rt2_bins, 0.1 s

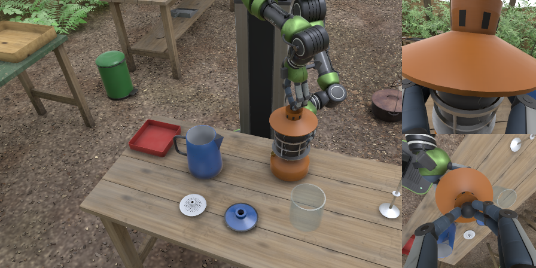R 502 242 307, 9 8 -99, 74 66 12, 19, tips 0 -21 145, 12 14 146, -12 15 146. L 500 240 184, 98 -20 -9, -20 -98 0, 106, tips 0 65 146, 12 -56 147, -12 -60 147. Base. Camera 1416 343 1002, -67 -33 -66, -35 93 -11

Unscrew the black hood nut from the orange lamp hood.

0 128 128 129 128 128 170 248 128 130 127 128 126 128 128 126 127 128 128 128 128 128 128 71 128 128 128 128 128 128 128 128 128 128 128 128
